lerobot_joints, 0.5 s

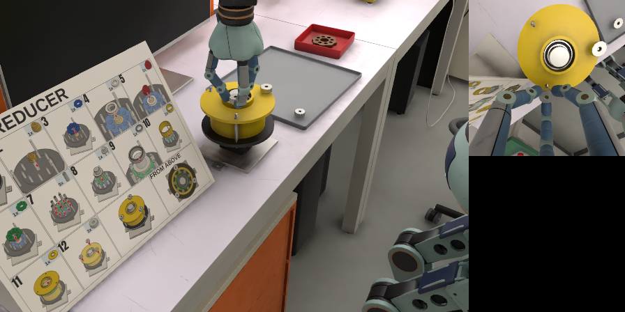R joints -28 26 101 -6 46 -167, 426 233 170, 0 0 -100, -95 -32 0, 19, tips 0 -17 147, 15 8 147, -16 8 146. Torso joints 253. Base. Camera -3 918 657, 42 -67 -61, -85 -53 0
{"j1.pos": -28.0, "j2.pos": 25.8, "j3.pos": 100.8, "j4.pos": -6.1, "j5.pos": 45.5, "j6.pos": -166.7, "grip.pos": 13, "thumb_x.pos": 0.0, "thumb_y.pos": -17.3, "thumb_z.pos": 146.7, "index_x.pos": 15.0, "index_y.pos": 8.5, "index_z.pos": 146.6, "middle_x.pos": -16.1, "middle_y.pos": 8.4, "middle_z.pos": 146.0, "t1.pos": 253.3, "forward.pos": 0.0, "left.pos": 0.0, "turn_left.pos": 0.0}

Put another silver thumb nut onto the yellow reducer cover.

{"j1.pos": -27.9, "j2.pos": 28.0, "j3.pos": 101.9, "j4.pos": -6.4, "j5.pos": 42.2, "j6.pos": -166.2, "grip.pos": 3, "thumb_x.pos": 0.0, "thumb_y.pos": -8.9, "thumb_z.pos": 143.4, "index_x.pos": 6.1, "index_y.pos": 2.5, "index_z.pos": 142.2, "middle_x.pos": -8.0, "middle_y.pos": 3.2, "middle_z.pos": 142.0, "t1.pos": 253.3, "forward.pos": -0.1, "left.pos": 0.0, "turn_left.pos": 0.0}
